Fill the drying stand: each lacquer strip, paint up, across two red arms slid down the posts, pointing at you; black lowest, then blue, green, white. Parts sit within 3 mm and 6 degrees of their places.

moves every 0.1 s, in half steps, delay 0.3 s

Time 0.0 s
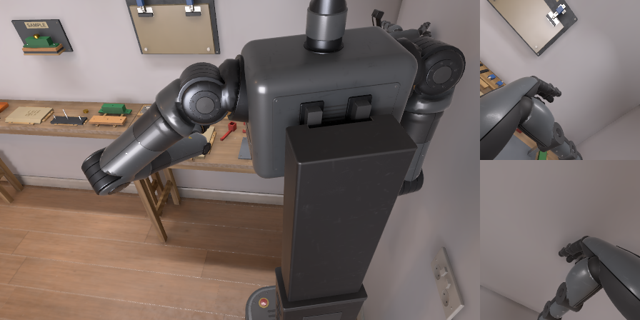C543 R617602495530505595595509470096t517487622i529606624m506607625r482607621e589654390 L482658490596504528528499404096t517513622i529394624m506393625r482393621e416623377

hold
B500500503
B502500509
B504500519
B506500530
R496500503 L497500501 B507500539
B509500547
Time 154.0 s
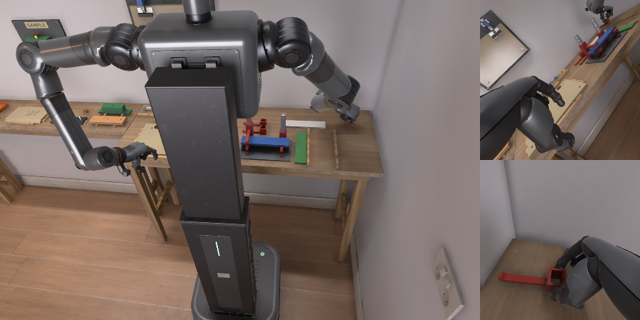C543 R611730557511592537591505459012t514525623i525564625m506544567r487540559e572641471 L395708472511595528449530419032t517487623i526421625m506456575r487460567e343597474

R458480454499438502500e545438433
R459482456499440502500e537440444
R459478461499438502500
R458474467499438502500
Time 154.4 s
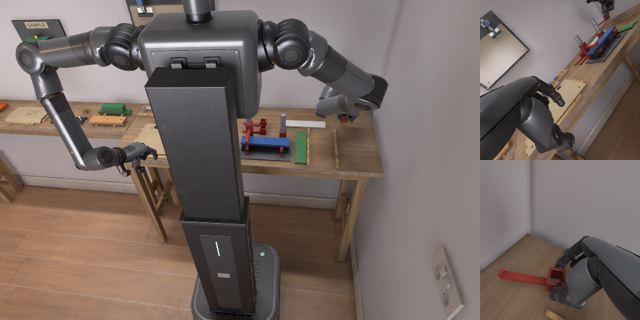C543 R603722547496592539600505497013t516524623i525564625m506544564r487542557e585630453 L395707472511595528449530419032t517487623i526421625m506456575r487460567e343597475

R457470469499440502500
R457468473499440502500
R456466480499438502500
R455462483499440502500
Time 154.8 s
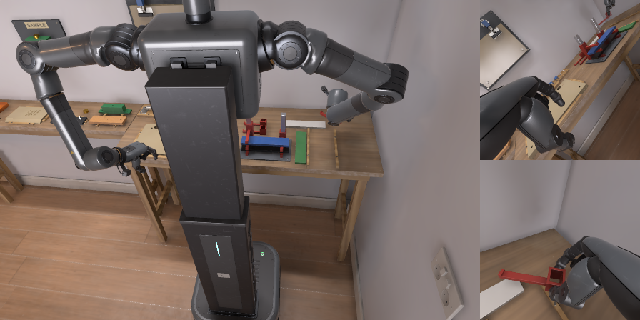C543 R592716538478593531589506546013t516524623i525564625m506544563r487542557e593614441 L395707472511595528449530419032t517487623i526421625m506456575r487460567e343597474

R456460486499440502500
R455460488499438502500
R453458491499438502500
R453460496499440502500
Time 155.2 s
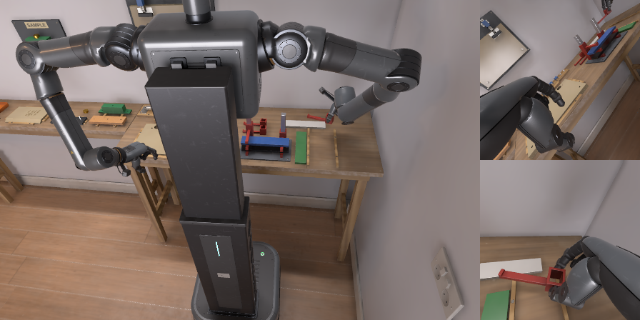C543 R583710533468593519564506576013t516524623i525564625m506544563r487542557e595606438 L395708472511595528449530419032t517487623i526421625m506456575r487460567e343597474

R452462500499440502500
R450466503499438502500e504482529
R448468507499438502500e503496528
R449474509500440500500e502504534
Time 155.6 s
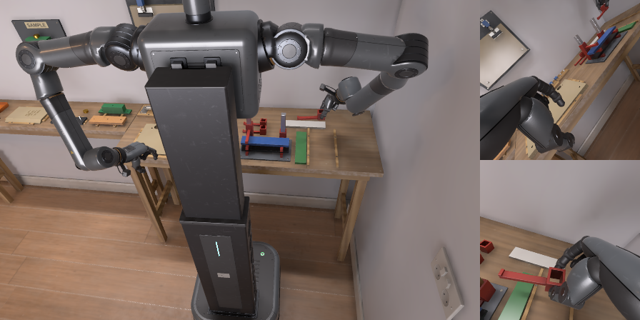C543 R573701530463593503524507597013t516524623i525564625m506544563r487542557e597597440 L395707472511595528449530419032t517487623i526421625m506456575r487460567e343597474

R446478512500440500500
R444482516500440500500t506523493m500501500r500501499
R443484518498440499500
R441486519498440499500
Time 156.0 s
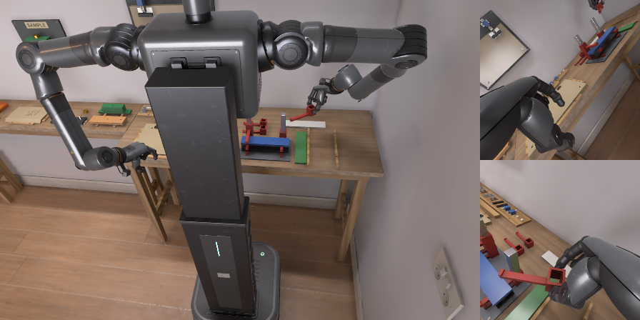C543 R561694531466593486479507597013t516524623i525564625m506544563r487542557e598595446 L395708472511595528449530419032t517487623i526421625m506456575r487460567e343597474

R440490520500442500500
R442492521500444500500
R447494519500448500500
R454496518500456500500
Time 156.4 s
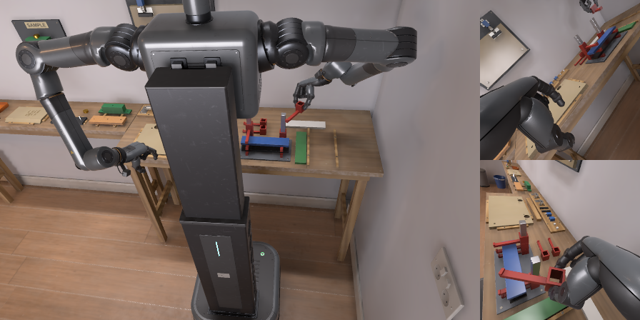C543 R549691534476593472438508578013t517524623i525564625m506545563r486543556e597600458 L395707472510595528449530419032t517487623i526421625m506456575r487460567e343597474

R462498515500464500500
R473498511500474500500
R482500505500484500500
R492500503500492500500
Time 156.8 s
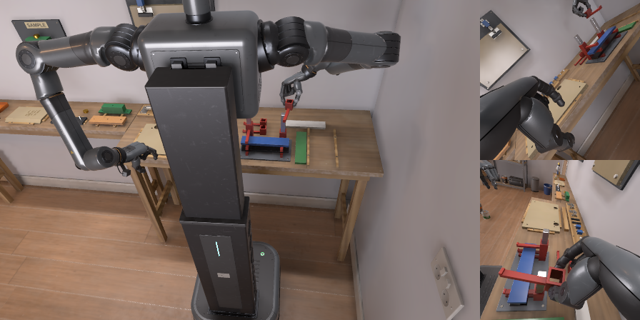C543 R537690537489593465413508549013t517524623i525564625m506545563r486543556e593608471 L395708472510595528449530419032t517487623i526421625m506456575r487460567e343597474

hold
hold
hold
R496502489497502501500
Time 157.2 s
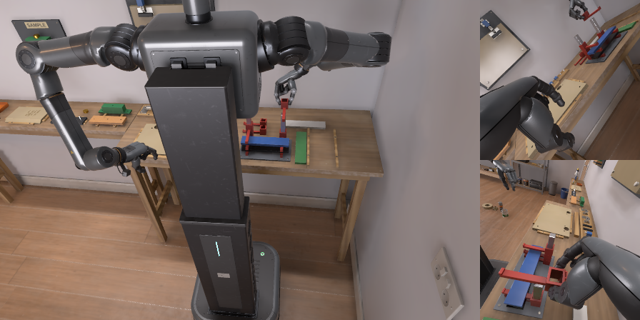C543 R533690539494593464407508536013t517524623i525564625m506545563r486543556e590610477 L395708472511595528449530419032t517487623i526421625m506456575r487460567e343597474

R492504479
R493508472496502503500
R494512471496502503500
R495520478496500503500
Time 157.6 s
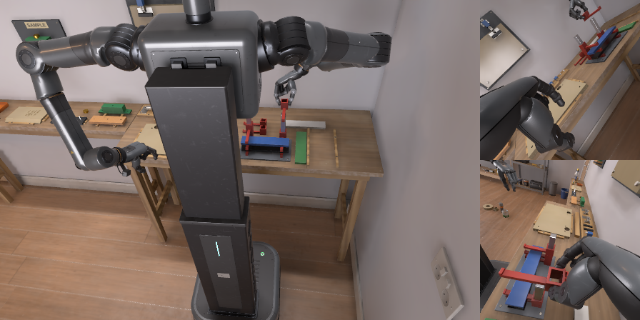C543 R532690538493593463407508536013t517524623i525564625m506545563r486543556e590610477 L395708472511595528449530419032t517487623i526421625m506456575r487460567e343597474

R498522490497500501500
R499520497
R500516500
R498510499
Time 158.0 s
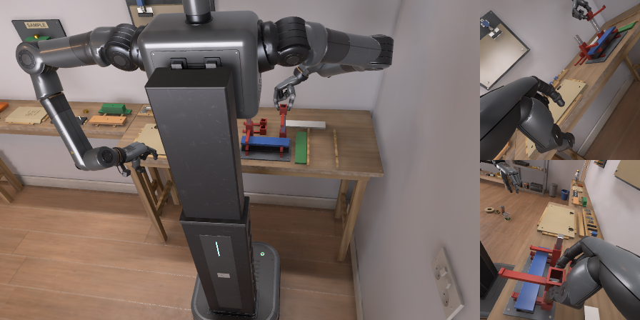C543 R531693533491592461407507537013t517524623i525564625m506545563r486543556e591611474 L395707472511595528449530419032t517487623i526421625m506456575r487460567e343597474

hold
hold
R499512502
R499526502
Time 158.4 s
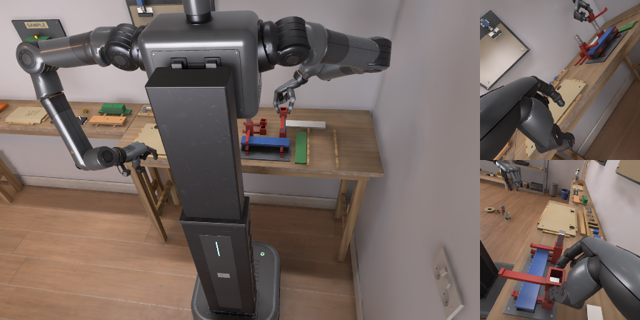C543 R531696533492591460407507537013t517524623i525564625m506545563r486543556e590613474 L395707472510595528449530419032t517487623i526421625m506456575r487460567e343597474

R500542500
R500552500
R500554500
R500550500
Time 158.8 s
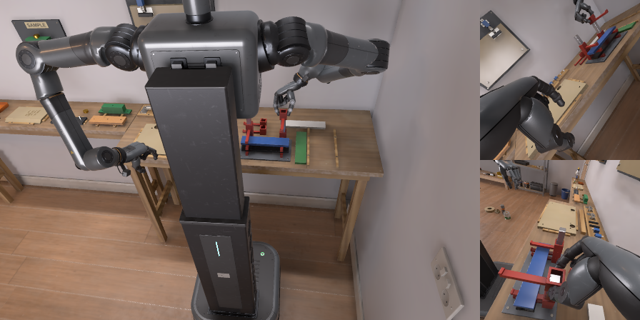C543 R531700533492591460407507537013t517524623i525564625m506545563r486543556e589615475 L395707472511595528449530419032t517487623i526421625m506456575r487460567e343597474

R500542500
R499534502
R499524502
R500516500
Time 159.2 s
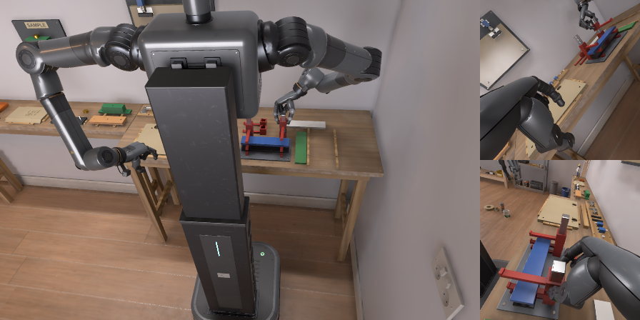C543 R531711533491591460407507537013t517524623i525564625m506545563r486543556e586621476 L395707472510595528449530419032t517487623i526421625m506456575r487460567e343597474

R500508500
hold
hold
R499502502t503512497i499488496
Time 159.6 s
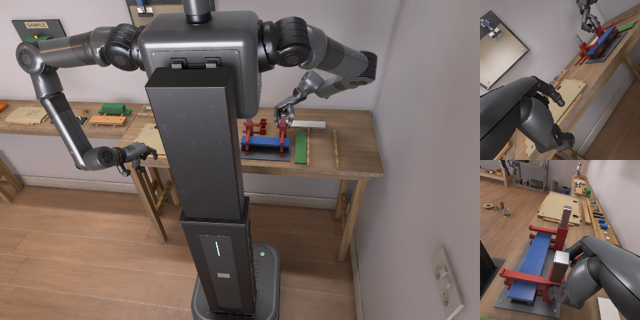C543 R531716533491591460407507537013t517524623i525564625m506545563r486543556e583625477 L395707472510595528449530419032t517487623i526421625m506456575r487460567e343597474

R499504502t500499500i500499500
Ri500501500
Rt500499500i500502500
Rt500499500i500502500
Rt500498500i500503500
Rt500493500i501510500m500499504r500499504
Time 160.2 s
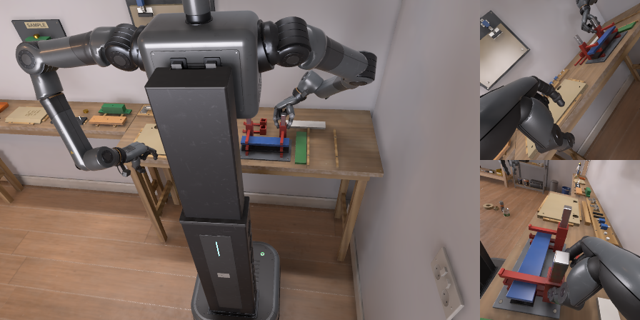C543 R531716533492591460407507537016t517522623i525564625m506545563r486543556e583625477 L395708472511595528449530419032t517487623i526421625m506456575r487460567e343597474

R500496500t500492500i501511500m500500506r500499505
R502486505t500495500i501509500m500500506r500500506
R504472511m500500506r500499505
R504454520m500500505r500499505
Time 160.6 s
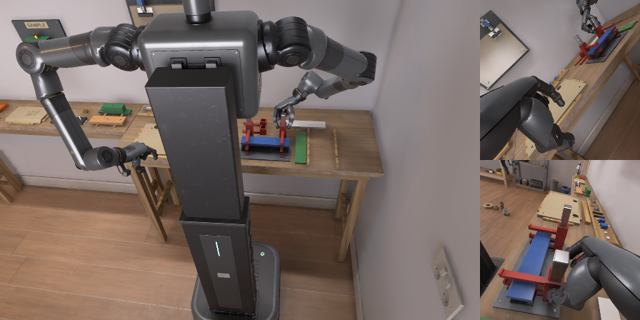C543 R531717533492591460407507537021t517519623i526569625m506545564r486542557e583625477 L395708472511595528449530419032t517487623i526421625m506456575r487460567e343597474

R506440525m500499504r500498504
R509428528509500500500
R517434525521500497500
R535478525536500495500m500500501
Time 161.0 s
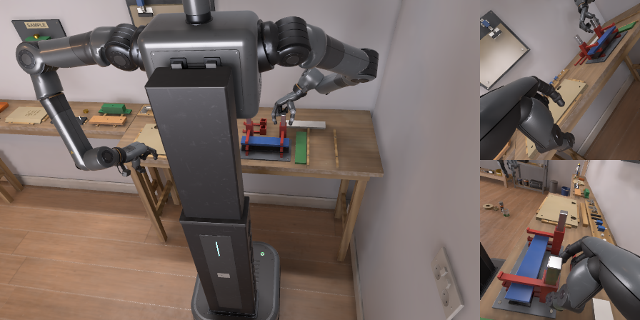C543 R532711535492592461407507537030t517514623i526578625m506544572r487541564e584622478 L395708472511595528449530419032t517487623i526421625m506456575r487460567e343597474

R553530524545500494500
R562560527551500495500
R565568530552500493500
R558570527545500492500
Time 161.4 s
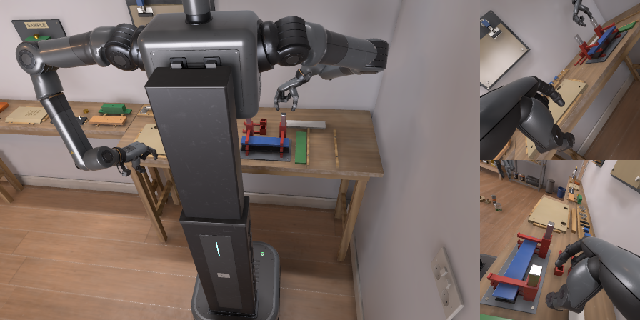C543 R536700542494597475407504538030t517514623i526578625m506544574r487540566e589615475 L395708472511595528449530419032t517487623i526421625m506456575r487460567e343597474

R551568524540502494500
R538560518530502496500
R528552511520500496500
R515540507
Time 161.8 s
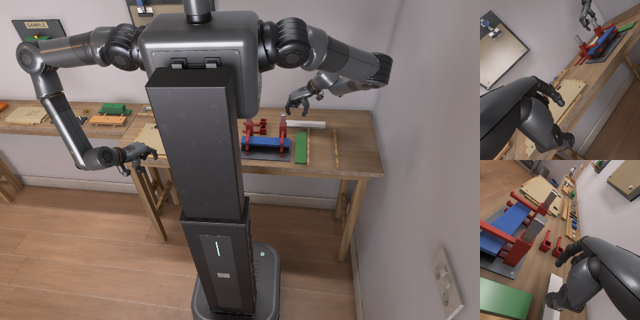C543 R551715550499599514407494537030t517514623i526578625m506544575r487540566e587626463 L395707472510595528449530419032t517487623i526421625m506456575r487460567e343597474

R505530503
R502516501
hold
hold
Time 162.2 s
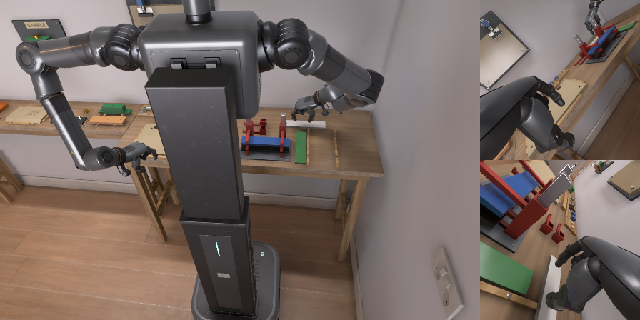C543 R556724552501597526407491537030t517514623i526578625m506544575r487540566e583632462 L395707472511595528449530419032t517487623i526421625m506456575r487460567e343597474

hold
R500504500502502501500t500503500i500497500
R499512502t500509500i499492500
R497518501t500512500i499488500
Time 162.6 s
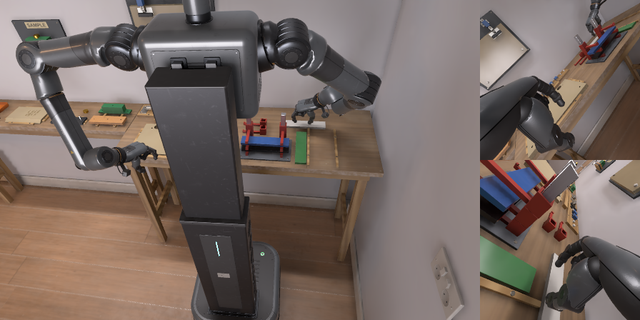C543 R557726553501597526407491537030t517514623i526578625m506544575r487540566e582633462 L395708472511595528449530419032t517487623i526421625m506456575r487460567e343597474

R497518501t500511500i499489500
R497518501501502498500t500508500i499495500
R497518501t500502500i499496500
R497520501t500502500i500498500
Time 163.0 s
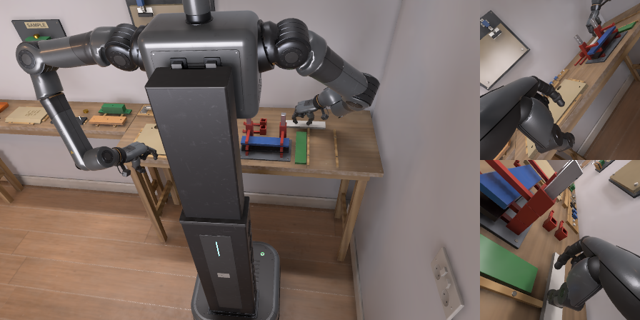C543 R556728553501596527408491538019t516521623i526571625m506544575r487540566e581635462 L395708472511595528449530419032t517487623i526421625m506456575r487460567e343597474

R499520502t501503499i500494498m500500499
R500520500t500501500i500499500m500501500
R500518500t501503499i500496499m500500499
R500516500t501509498i499491498m500500497r500500498
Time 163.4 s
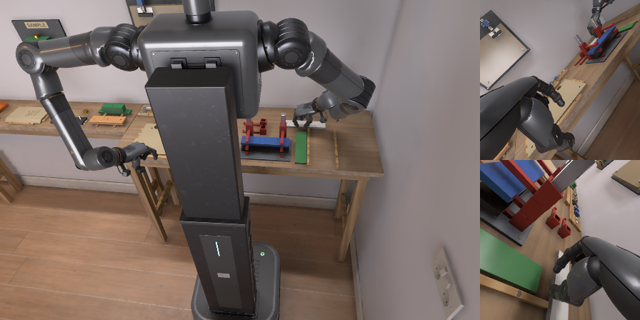C543 R556733553502596527408491538009t517528623i525564625m506544575r487540566e578638463 L395708472511595528449530419032t517487623i526421625m506456575r487460567e343597474

R501514498t500500501i500502501m500500501r500501500
R499510493m500500501r500500501
R496504485m500500502
R496500476t500498500
